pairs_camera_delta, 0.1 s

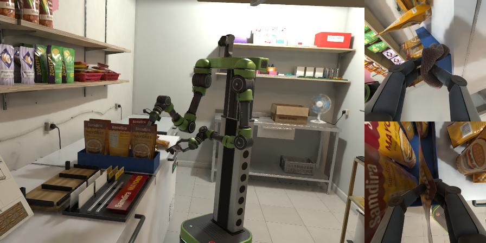R -239 65 1897, -48 86 19, 11 -16 98, 0, tips 0 -6 146, 12 7 148, -12 8 149. L -35 176 2068, -96 12 -24, 19 94 -30, 1, tips 0 12 145, 12 -6 147, -12 -5 147. Base. Camera 1477, 6 -98 -17

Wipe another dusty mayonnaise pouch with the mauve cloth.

R: position x=+0 y=-1 z=+0 thumb thumb_x=+0 thumb_y=+19 thumb_z=-10 index index_x=+0 index_y=-18 index_z=-8 middle middle_x=+0 middle_y=-19 middle_z=-10 | L: position x=+0 y=+0 z=+0 rotation rx=+0.4 ry=+0.0 rz=-0.1 grip=-1 thumb thumb_x=+0 thumb_y=-22 thumb_z=-11 index index_x=+0 index_y=+19 index_z=-10 middle middle_x=+0 middle_y=+18 middle_z=-8 | base forward=+0 left=+0 turn_left=+0.0
